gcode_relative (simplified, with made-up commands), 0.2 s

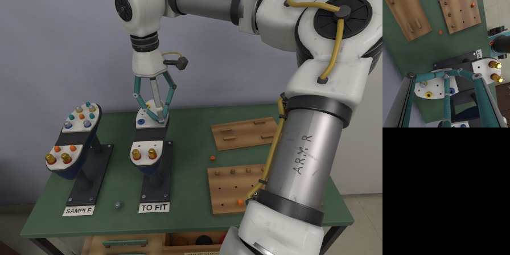R 592 -72 176, 0 0 -100, -68 73 0, 10, tips 0 -12 198, 11 4 199, -8 7 199. Base. Camera 87 -177 590, 74 3 -67, -2 -100 -6

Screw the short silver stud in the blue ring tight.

G91 G1 X-0.2 Y-1.0 Z-0.1 A0.0 B0.3 C-2.7 S22.0
M100 (index) -1.1 1.2 0.0
M100 (middle) -0.1 -1.1 0.0
